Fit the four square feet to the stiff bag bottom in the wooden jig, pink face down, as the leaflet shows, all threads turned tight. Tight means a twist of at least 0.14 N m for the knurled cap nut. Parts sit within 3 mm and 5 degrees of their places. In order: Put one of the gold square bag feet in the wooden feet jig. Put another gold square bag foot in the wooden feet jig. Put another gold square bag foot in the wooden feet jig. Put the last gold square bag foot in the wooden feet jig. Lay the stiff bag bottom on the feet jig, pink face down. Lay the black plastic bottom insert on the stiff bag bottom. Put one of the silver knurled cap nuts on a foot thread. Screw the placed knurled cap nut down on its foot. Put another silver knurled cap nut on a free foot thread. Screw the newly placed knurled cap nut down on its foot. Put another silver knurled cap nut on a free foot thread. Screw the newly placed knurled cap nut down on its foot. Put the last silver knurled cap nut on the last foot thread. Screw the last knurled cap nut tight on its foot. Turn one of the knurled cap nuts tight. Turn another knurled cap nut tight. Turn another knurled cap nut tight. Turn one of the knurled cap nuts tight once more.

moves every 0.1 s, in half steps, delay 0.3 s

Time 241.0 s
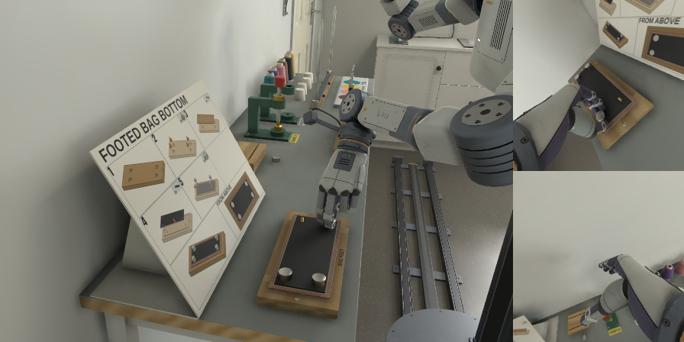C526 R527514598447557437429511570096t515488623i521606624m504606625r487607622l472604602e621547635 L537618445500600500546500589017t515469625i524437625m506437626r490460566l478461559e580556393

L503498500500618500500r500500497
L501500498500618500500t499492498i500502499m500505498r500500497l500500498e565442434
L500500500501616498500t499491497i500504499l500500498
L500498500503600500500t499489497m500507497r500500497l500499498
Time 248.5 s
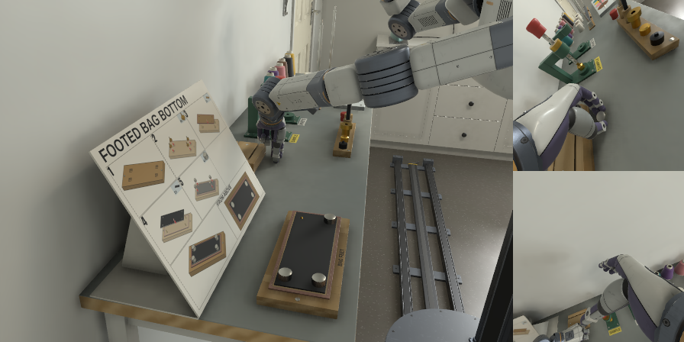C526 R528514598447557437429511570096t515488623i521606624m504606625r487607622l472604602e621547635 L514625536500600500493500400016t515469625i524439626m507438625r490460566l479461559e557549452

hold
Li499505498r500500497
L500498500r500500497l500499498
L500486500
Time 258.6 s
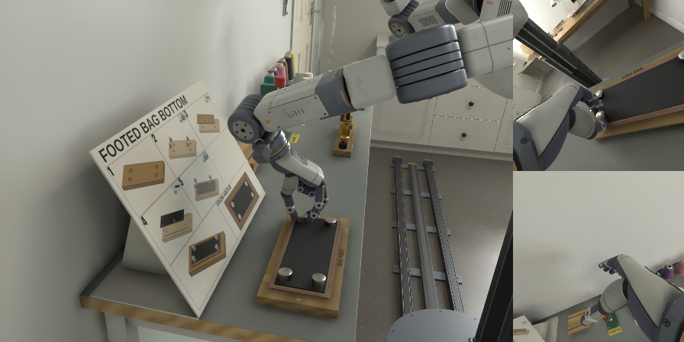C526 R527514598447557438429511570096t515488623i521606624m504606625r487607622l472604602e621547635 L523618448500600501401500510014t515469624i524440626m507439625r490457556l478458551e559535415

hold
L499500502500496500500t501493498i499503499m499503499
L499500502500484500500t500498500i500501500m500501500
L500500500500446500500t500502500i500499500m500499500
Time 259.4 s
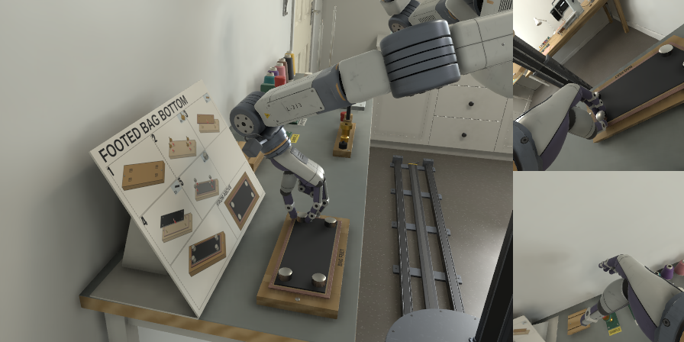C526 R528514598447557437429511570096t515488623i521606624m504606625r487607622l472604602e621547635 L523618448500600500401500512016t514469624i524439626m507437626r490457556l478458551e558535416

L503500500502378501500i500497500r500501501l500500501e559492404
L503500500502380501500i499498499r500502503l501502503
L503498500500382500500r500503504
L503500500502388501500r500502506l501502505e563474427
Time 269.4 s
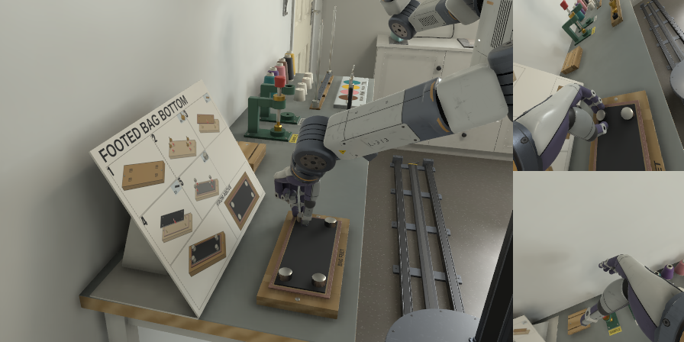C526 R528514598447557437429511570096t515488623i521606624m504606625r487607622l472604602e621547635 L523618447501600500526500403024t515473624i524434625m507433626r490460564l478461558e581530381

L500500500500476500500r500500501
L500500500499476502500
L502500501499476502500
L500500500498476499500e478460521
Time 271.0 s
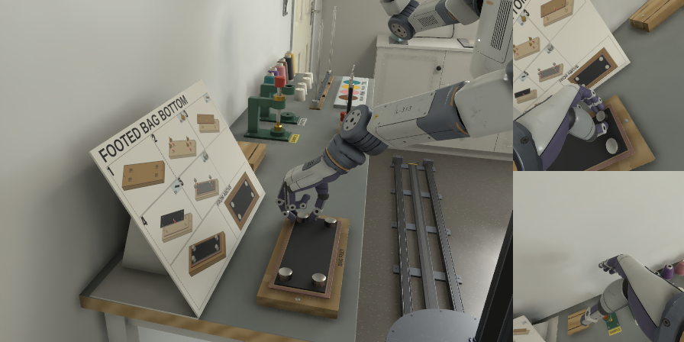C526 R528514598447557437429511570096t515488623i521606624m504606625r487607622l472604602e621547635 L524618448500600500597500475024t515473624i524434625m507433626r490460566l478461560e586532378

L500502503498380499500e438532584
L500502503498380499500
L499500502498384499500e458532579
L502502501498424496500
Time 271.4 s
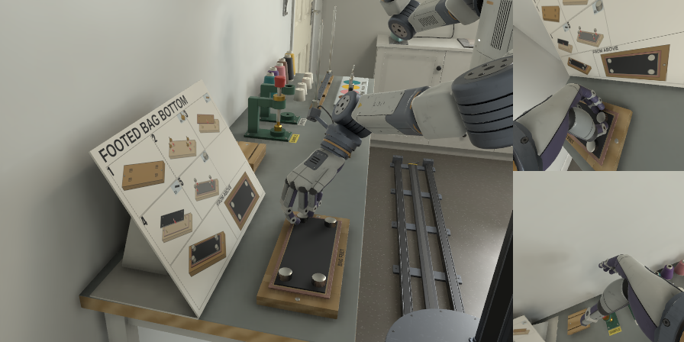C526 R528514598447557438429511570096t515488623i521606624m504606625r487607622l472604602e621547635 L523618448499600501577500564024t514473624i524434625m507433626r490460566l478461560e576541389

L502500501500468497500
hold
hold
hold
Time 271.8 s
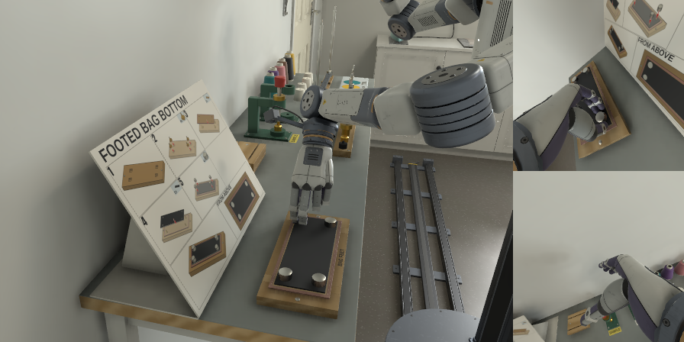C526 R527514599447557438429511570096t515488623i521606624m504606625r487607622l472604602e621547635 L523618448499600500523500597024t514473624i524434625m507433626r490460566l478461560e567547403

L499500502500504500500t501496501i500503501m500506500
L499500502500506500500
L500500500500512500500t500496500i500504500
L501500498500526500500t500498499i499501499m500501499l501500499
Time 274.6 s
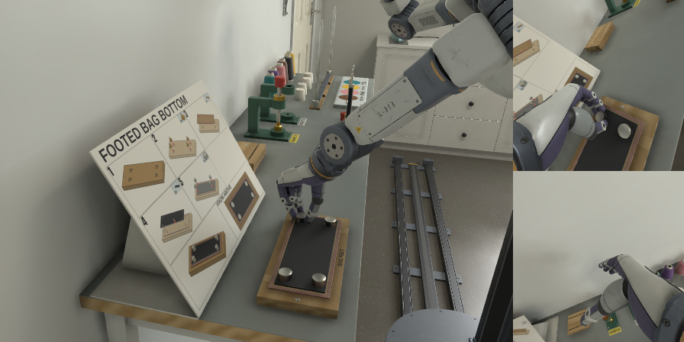C526 R528514599447557437429511570096t515488623i521606624m504606625r487607622l472604602e621547635 L524618448500600500562500421015t515469624i524440624m506437626r490457556l478459551e577513385

L498500499500522500500t499486496i499505499m500508497r500500499
L498500499500522500500t498487496
L498500499500522500500i499504499
L498498499502522501500t498489497i499503499m499507498
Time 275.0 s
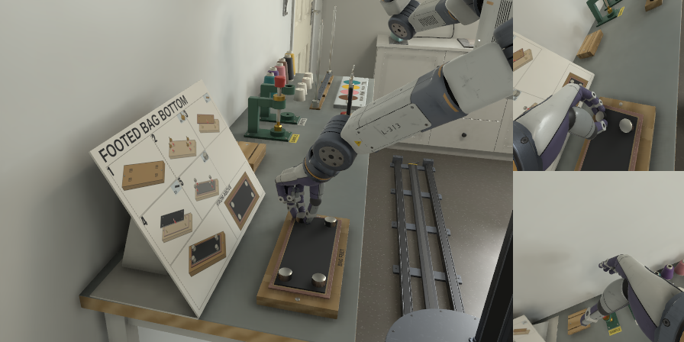C526 R528514598447557437429511570096t515488623i521606624m504606625r487607622l472604602e621547635 L524618448500600500549500413014t515468624i523440624m507438625r490457557l478459551e581522380

L498498499502522501500t498490497r499499500
L497500500500528500500i500502499m499506497
L497500500498556499500t498492497m500506497e481522521
L497500500498588499500t497492498m500505498
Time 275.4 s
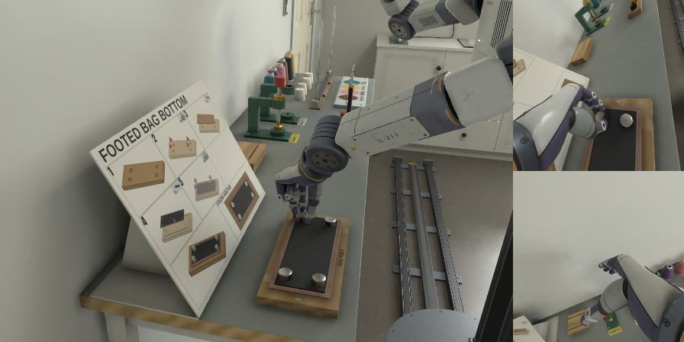C526 R528514598447557437429511570096t515488623i521606624m504606625r487607622l472604602e621547635 L524618448500600501535501406014t515468624i523440625m507438626r490458556l478459551e583527380

L497500500500608500500m500506498e444528560
L497500500500616500500t498490497i499504499m499507497
L497500500500620500500e431516590
L499500502498620499500i499503499
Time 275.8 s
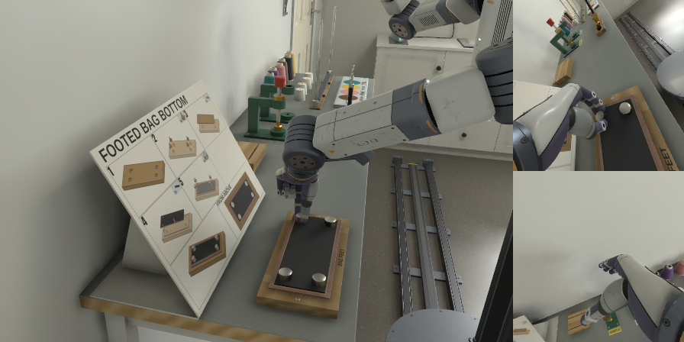C526 R528514598447557438429511570096t515488623i521606624m504606625r487607622l472604602e621547635 L523618447500600500499500400015t515468624i524439624m507437625r490457556l478459551e579532384

L499498502498622499500t498491497m500506498e444504596
L499500502498620499500
L499498502498618499500e465490577
L499498502497618500500
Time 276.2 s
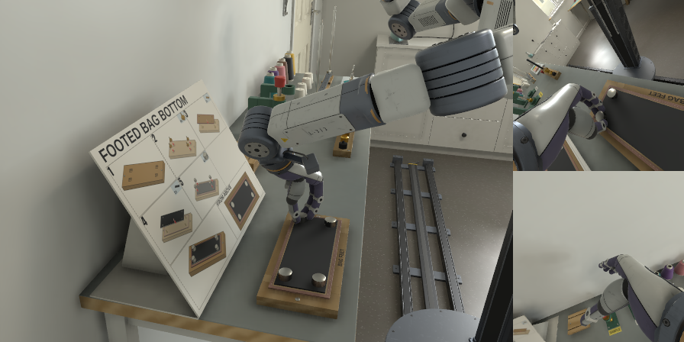C526 R528514598447557438429511570096t515488623i521606624m504606625r487607622l472604602e621547635 L523618447499600501418500443014t515468624i523439624m506438625r490457556l478459551e566535400

L499498502496584499500t497490497i500505499
L499498502496536499500m500507497
L500498500
hold
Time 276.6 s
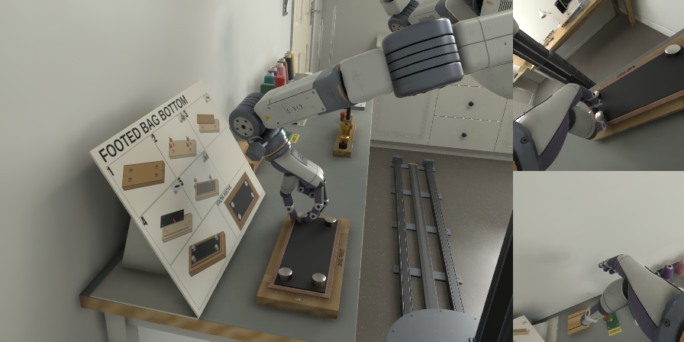C526 R527514598447557438429511570096t515488623i521606624m504606625r487607622l472604602e621547635 L523618447500600502401499513015t515468624i523439624m506437626r489457556l478459551e558534415

Lt498491498i499503499
Lt499495498i499502499m500504498
L500500500500496500500t500499500i500501500m500501500
L500500500500476500500t501502500i500498500m500498500
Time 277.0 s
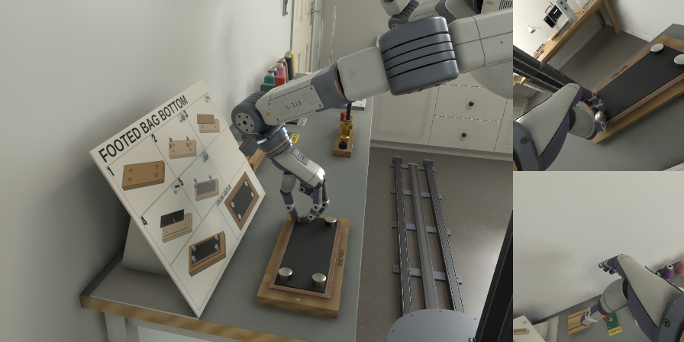C526 R527514598447557438429511570096t515488623i521606624m504606625r487607622l472604602e621547635 L523618447500600500404500528014t514468624i524440625m506437626r489457556l478459551e557534417

L500500500500434500500t500504500i500496500m500496500e509508476
L501500498500398500500t500503500
L501500498500382500500i500498500e534508428
L502502497502380501500
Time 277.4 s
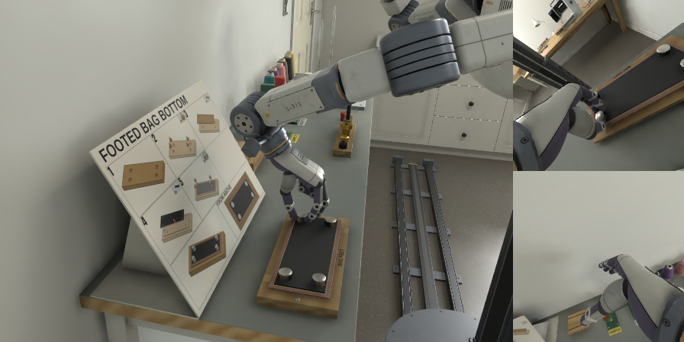C526 R528514598447557437429511570096t515488623i521606624m504606625r487607622l472604602e621547635 L523618448500600500401500516018t514469624i524438625m507435626r489457556l478459551e558534417

L501500498502378501500e551494407
L503500500502380501500
L503498500502380501500e565484409
L503500500502382501500
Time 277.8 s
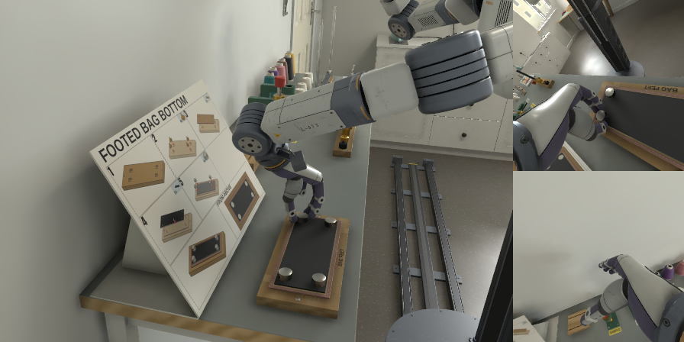C526 R527514598447557437429511570096t515488623i521606624m504606625r487607622l472604602e621547635 L523618448500600500416500446023t514472624i524435625m507433626r489457556l478459551e564536404

L501500498502390501500r500501502l500501502e561472433
L503500500502400501500
L502500501502430501500t501501500i500499500r500500503l501502502e521464476
L502500501502460501500r500500502l500500502
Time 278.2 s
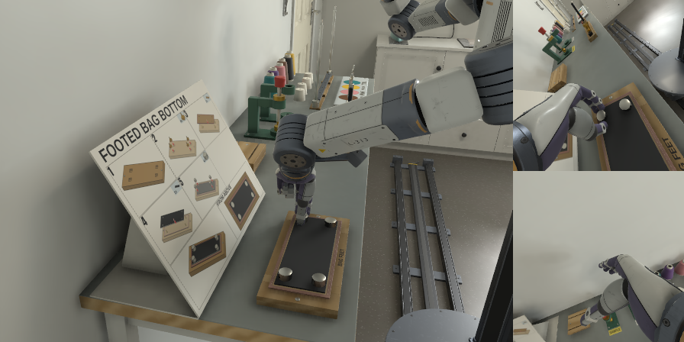C526 R528514598447557437429511570096t515488623i521606624m504606625r487607622l472604602e621547635 L523618447500600499496499400023t514472624i524435625m507433626r490457556l478459551e577533386

L499500502500476500500r500501503l500500502
L500500500500478500500r500502503l500500502
L502500501500480500500i500499500r500502503
L502500501500480500500r500502503l501500502
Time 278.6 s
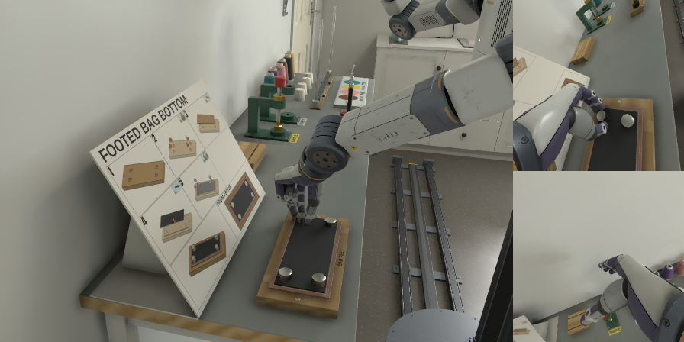C526 R528514598447557437429511570096t515488623i521606624m504606625r487607622l472604602e621547635 L523618447500600500540500408024t515473624i524434625m507433626r490458559l478460554e582526380

L502500501500480500500r500501503
L500500500500480500500e478458521
L498502499500480500500r500500502l500500502e476450527
L499500502500480500500r500499502e476458527
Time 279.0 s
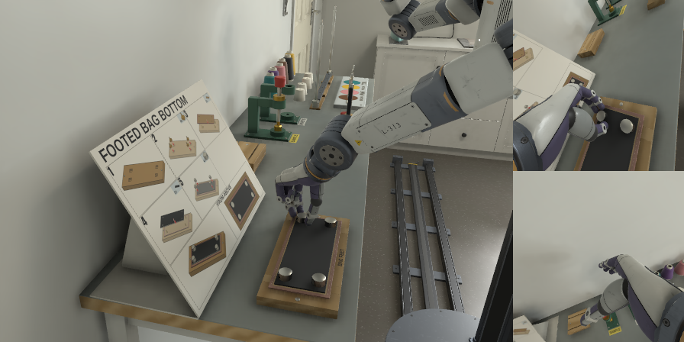C526 R528514598447557437429511570096t515488623i521606624m504606625r487607622l472604602e621547635 L523618448500600500553500415025t515473624i524434625m507433626r490460563l478460556e582522380

L505502504501480498500
L502498504501476498500l500500501
L502504497498462499500
L497498495499450502500
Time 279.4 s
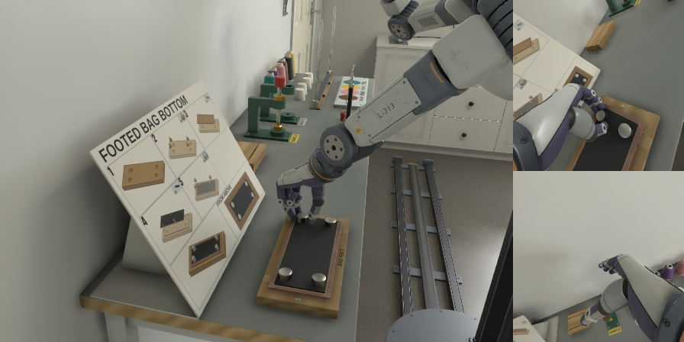C526 R527514598447557437429511570096t515488623i521606624m504606625r487607622l472604602e620548635 L523618448500600500565500424025t515473624i524433625m507433626r490460566l478460558e577514385

L497498495499444502500l501501501
L497498500499444502500e512540494
L499500502500428500500
L498500503502404501500e477540525
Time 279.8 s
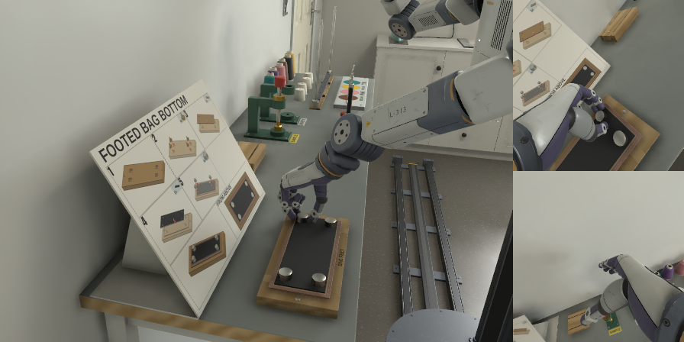C526 R528514598447557437429511570096t515488623i521606624m504606625r487607622l472604602e621547635 L524618448500600500584500445025t515473624i524433625m507433626r490460566l478460559e585525378

L499500502500386500500
L498500503499382502500
L500502503498380499500e440546575
L500502503498380499500e437530583
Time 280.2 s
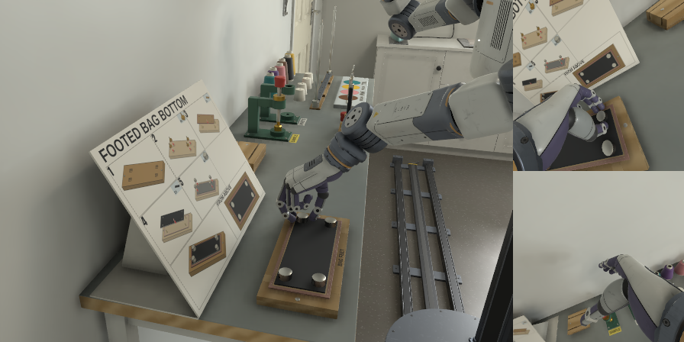C526 R528514598447557437429511570096t515488623i521606624m504606625r487607622l472604602e621547635 L523618448500600500600500501025t515473624i524433625m507433626r490460567l479461560e585534379

L499500502498380499500
L499500502498382499500e456534580
L502502501498414499500
L502500501498460499500
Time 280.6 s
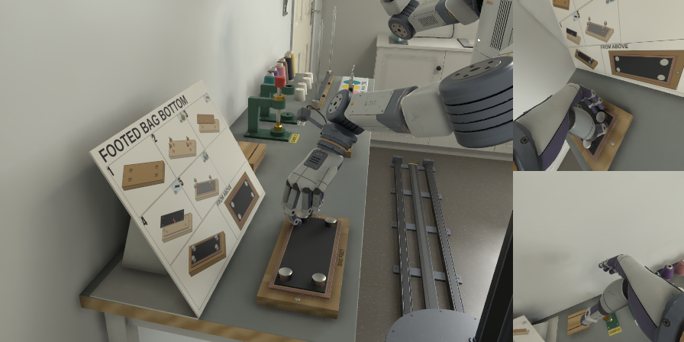C526 R527514598447557438429511570096t515488623i521606624m504606625r487607622l472604602e621547635 L523618448499600501565500576025t515473624i524433625m507433626r490460567l479461560e573543393

L503502500500490497500
L501500498
L500500500
Lt500496500i500503500m500506499
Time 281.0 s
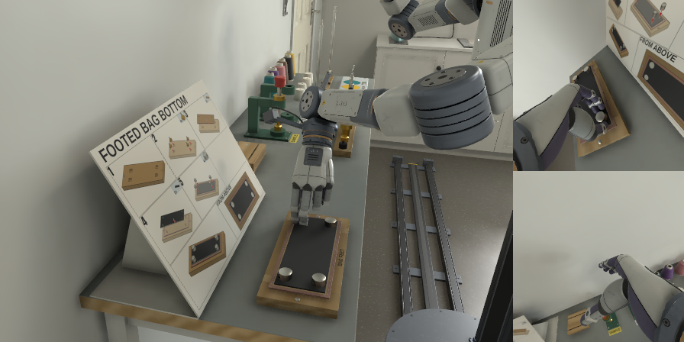C526 R527514599447557438429511570096t515488623i521606624m504606625r487607622l472604602e621547635 L523618448499600500521500598025t515473624i524433625m507433626r490460567l479461560e568548404

L499500502500502500500
L500500500500506500500i500503501m500505500
L500500500500514500500t500499500m499500500
L500500500500532500500t501494498i499502499m499503498r500500498l500500499
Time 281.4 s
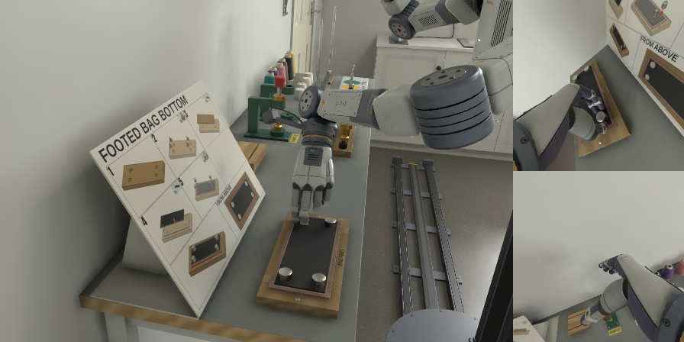C526 R527514598447557437429511570096t515488623i521606624m504606625r487607622l472604602e621547635 L523618448500600500520500598021t515471624i524435625m507435625r490460567l479461560e567548404

L500500500500570500500t501487496i499505498m500506497r500500497l500500497
L501500498500602500500t501483494i499506497m500508496l501500497e530462437
L502500497502616501500t500485495m500508497r500500497
L500500497502618501500t500485495i499505498m500509497r500500497l501499497e552456421
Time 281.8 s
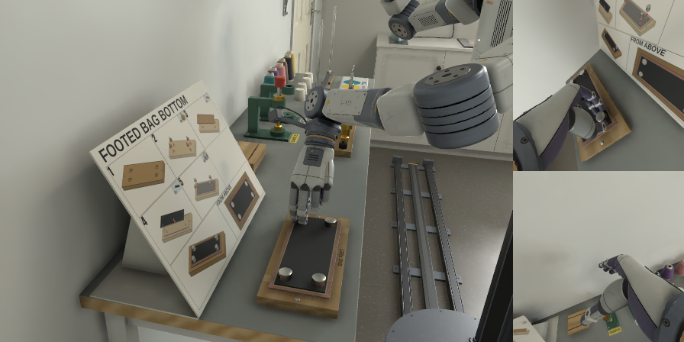C526 R528514598447557437429511570096t515488623i521606624m504606625r487607622l472604602e621547635 L523618448500600500532500595018t515470624i524437626m506437625r490460566l479461560e568547402

L500498497500620500500
L498498499500618500500i499505499m500508497r500500497e555452434
L498498499502610501500r500500497l500500498
L498498499502602501500
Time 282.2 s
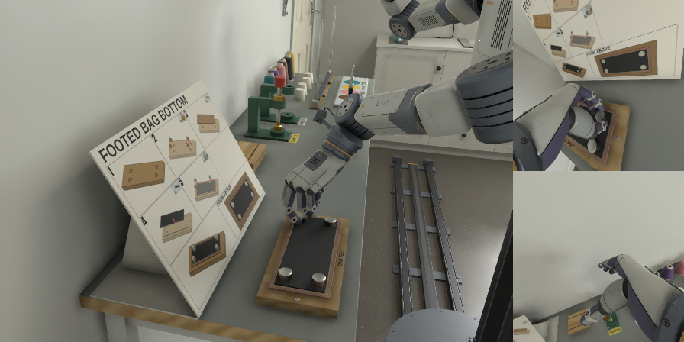C526 R528514598447557437429511570096t515488623i521606624m504606625r487607622l472604602e621547635 L523619448500600500593500536014t516468623i523439624m506438625r490460562l479460556e576539388

L498498499502574501500t499485496r500499497l500500498
L497498498502544501500e500472497
L498498499503526500500
L497498500501522498500t498486495r500499498l500499499
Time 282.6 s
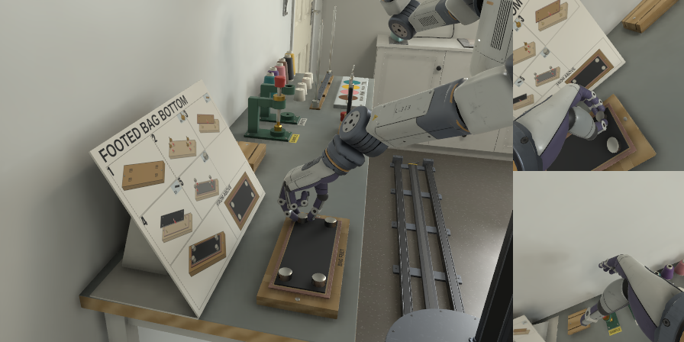C526 R528514598447557437429511570096t515488623i521606624m504606625r487607622l472604602e621547635 L524619448500600499595499468014t516467623i523439624m506438625r490460559l479460553e585531378

L497500500500522500500
L497498500500522500500t497488496i499504499m500507498r500499499
L500498500500522500500r499498499l500499499
Re500498500 L499500502500522500500e475458521
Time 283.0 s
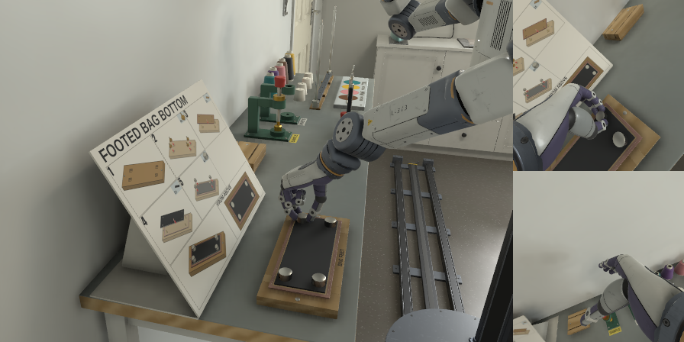C526 R528514598447557437429511570096t515488623i521606624m504606625r487607622l472604602e621547635 L524618448500600500582500443014t516467624i523439625m506438625r490459557l479459552e585526378

L500500500500522500500
L502500501501524498500t498489497e467448535
L498500499500522500500t498490497i500503499m499507497e479468527
L496500499499520502500e501502498
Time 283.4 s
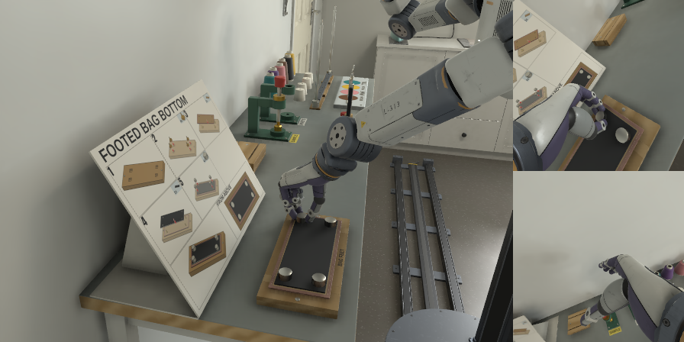C526 R528514598447557438429511570096t515488623i521606624m504606625r487607622l472604602e621547635 L524618448500600500573500432014t515467624i523439625m507438625r490457556l478458551e581519380

L498500499500522500500t499490497i500502499m500506497e516538480
Re498502499 L498500499500522500500m500505498
L498500499500522500500
L500498500500522500500
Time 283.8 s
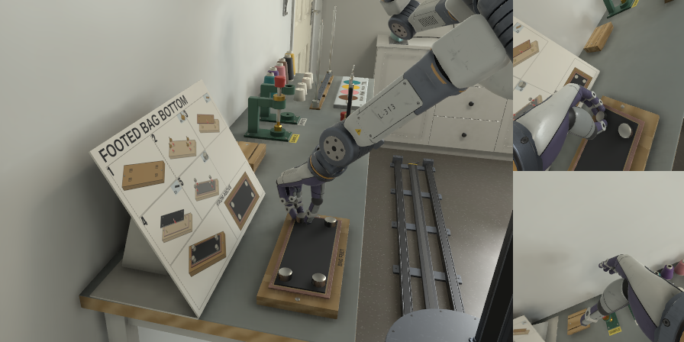C526 R528514599447557437429511570096t515488623i521606624m504606625r487607622l472604602e621547635 L523618448500600500560500420014t515468624i524439625m506439625r489457556l478458551e577514385

L500498500501524498500t498489496i499503499m500506497
L500500500501524498500t498487496i499505499m500508497
L500498500500522500500
L500498500500522500500t499486496i499506499
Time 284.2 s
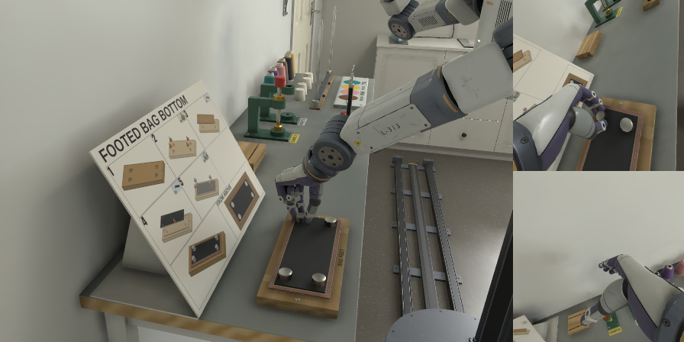C526 R527514598447557437429511570096t515488623i521606624m504606625r487607622l472604602e621547635 L523618448500600500547500412015t515468624i524438624m506438625r489457556l478458551e581522381

L500498500500524500500t499487496
L498500499500546500500t499488497i499504499
L498500499500580500500t499489497m500507497e468530533
L498500499500604500500t498491497i500503499m500506497
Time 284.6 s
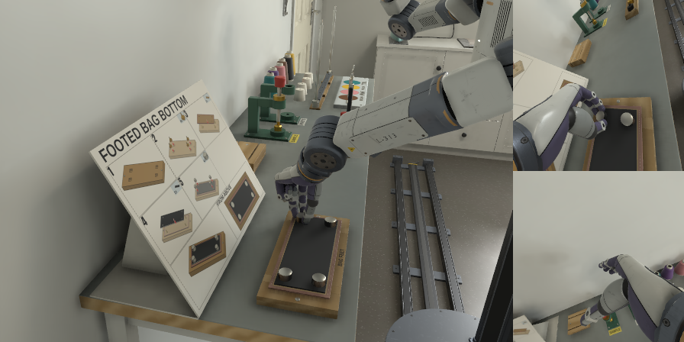C526 R528514598447557437429511570096t515488623i521606624m504606625r487607622l472604602e621547635 L523618447500600500532500405014t515468624i523439625m506438625r489457556l478458551e582527380

L497500500500614500500t498492498e437522573
L497500500498618499500t498493498i500502499m500505498
L499498502498618499500e435510594
L500500500498620499500
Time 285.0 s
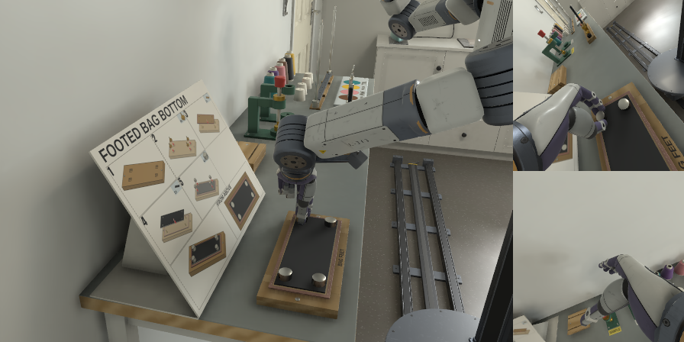C526 R528514598447557438429511570096t515488623i521606624m504606625r487607622l472604602e621547635 L523618447499600500474500403014t514468624i524438625m506438625r489457556l478458551e577533386

L500500500498620499500e449500593
L500500500497620500500
L497498500497618500500e468486569
L497498500497594500500
